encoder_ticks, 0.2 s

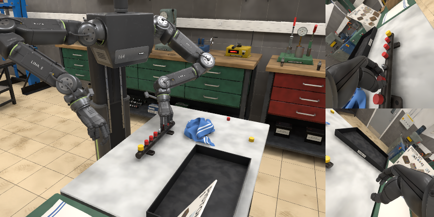R joints 2 99 -34 125 50 -27 43, 401 -363 176, 0 0 -100, 97 25 -1, 31, tips 13 18 105, 20 61 105, 5 61 106, -8 34 55, -18 33 50. L joints 48 37 -105 127 2 -69 75, 308 21 56, 0 0 -100, -84 55 0, 7, tips 13 -29 104, 19 -47 104, 5 -51 105, -9 -36 47, -18 -35 43. Torso joints 817. Base. Camera 1074 -710 603, -66 63 -40, 69 73 1
2065,3176,1666,3470,2614,1743,2537,31,13,18,105,20,61,105,5,61,106,-8,34,55,-18,33,50,2592,2465,854,3495,2070,1259,2904,7,13,-29,104,19,-47,104,5,-51,105,-9,-36,47,-18,-35,43,817,0,0,2048

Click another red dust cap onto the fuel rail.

2065,3175,1668,3470,2617,1741,2534,31,13,18,105,20,61,105,5,61,106,-8,34,55,-18,33,50,2595,2466,856,3495,2077,1258,2902,0,13,-41,100,19,-44,104,5,-44,103,-9,-37,47,-18,-35,43,816,0,0,2048
